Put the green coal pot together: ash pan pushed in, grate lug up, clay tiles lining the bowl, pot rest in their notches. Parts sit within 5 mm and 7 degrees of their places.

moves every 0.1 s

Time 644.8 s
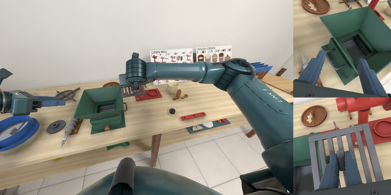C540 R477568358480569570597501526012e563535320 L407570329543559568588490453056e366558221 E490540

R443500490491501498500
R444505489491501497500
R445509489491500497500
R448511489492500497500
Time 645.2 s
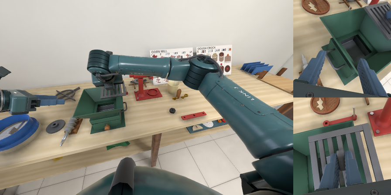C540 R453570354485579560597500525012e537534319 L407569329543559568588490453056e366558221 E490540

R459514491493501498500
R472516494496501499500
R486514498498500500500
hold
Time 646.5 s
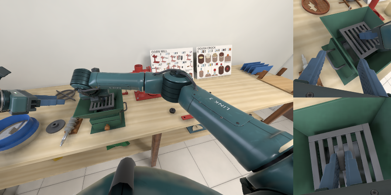C540 R439586350486584553597500525012e521541314 L407569329543559568588490453056e366558221 E490540

R500524498
R501520499
R500516499
R500511500
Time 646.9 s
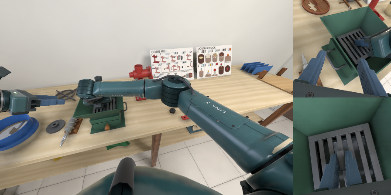C540 R439597350486584553597500525012e522546314 L407569329543559568588490453056e366558221 E490540

R500507500
R501505499
R501504499
hold
hold
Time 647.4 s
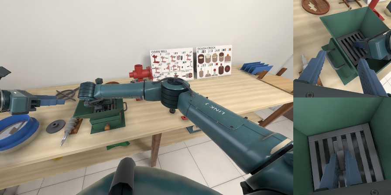C540 R439599350486584553597500525012e521548313 L407569329543559568588490453056e366558222 E490540

hold
R500499500
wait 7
R500500500500500500514
hold
hold
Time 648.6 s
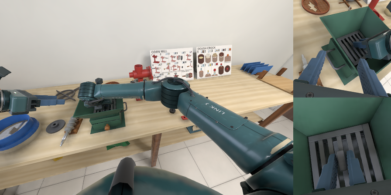C540 R439599350486584553597500525023e521548313 L407569329543559568588490453056e366558222 E490540

hold
R500498499
R501490497
R502480494
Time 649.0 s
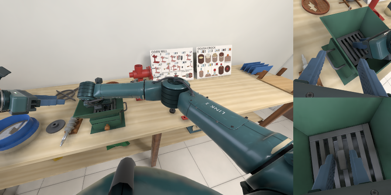C540 R439597349486584553597500525026e522547314 L407569329543559568588490453056e366558222 E490540

R503473492
R503469492
R506466494501500501500
R512465497503500503500
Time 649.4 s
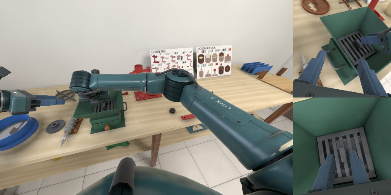C540 R441585346485583554597501525026e524541315 L407569329543559568588490453056e366558222 E490540

R524469504506501506500
R531476509508501509500
R529484510508500508500
R520491507506500506500
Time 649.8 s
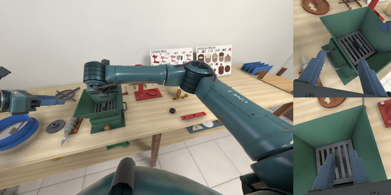C540 R450575348478576561597508525026e539537320 L407569329543559568588490453056e366558222 E490540

R509497503
R503500501
hold
hold
hold
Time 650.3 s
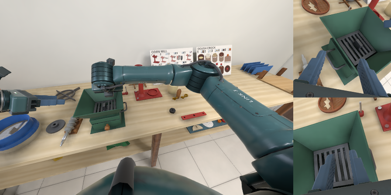C540 R454573350476573564596510525026e542537320 L407569329543559568588490453056e366558222 E490540

B501503505
B503507513
B506513523
B508518531
